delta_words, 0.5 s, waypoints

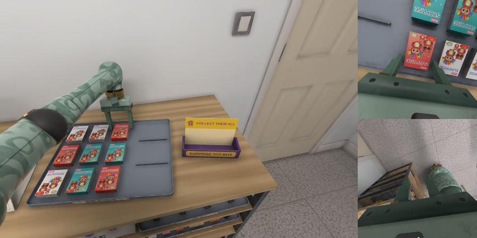R 459 409 146, 0 100 0, 8 0 -100, 39. L -239 478 508, 2 97 -26, -100 0 -8, 72. Base. Head 22 41. Camera 506, 0 66 75, 100 0 0

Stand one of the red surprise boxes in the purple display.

R right 0 L down 7 tipaway 0 B500500500
